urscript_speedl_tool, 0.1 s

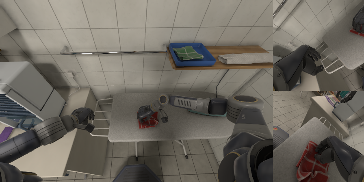R 51 690 319, 0 100 0, -100 0 -10, 6, tips 15 36 125, 22 57 125, 4 57 125, -12 58 122, -27 60 109. L -243 544 243, 0 100 3, -7 3 -100, 24, tips 15 -27 124, 21 -67 125, 4 -67 126, -13 -67 121, -28 -69 109. Base. Camera 1585, 0 77 64, 100 0 0

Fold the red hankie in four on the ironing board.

speedl(in_tool([-0.002, 0.037, 0.000, -0.07, 0.00, -0.14]), a=5) # right
rq_move(239) # right
set_thumb([0.000, 0.000, 0.000]) # right
set_index([0.000, 0.000, 0.000]) # right
set_middle([0.000, 0.000, 0.000]) # right
set_ring([0.000, 0.000, 0.000]) # right
set_little([0.000, 0.000, 0.000]) # right
speedl(in_tool([0.000, 0.000, 0.000, 0.00, 0.00, 0.00]), a=5) # left
rq_move(188) # left
set_thumb([0.000, 0.000, 0.000]) # left
set_index([0.000, 0.000, 0.000]) # left
set_middle([0.000, 0.000, 0.000]) # left
set_ring([0.000, 0.000, 0.000]) # left
set_little([0.000, 0.000, 0.000]) # left
set_base([0.000, 0.000, 0.00])
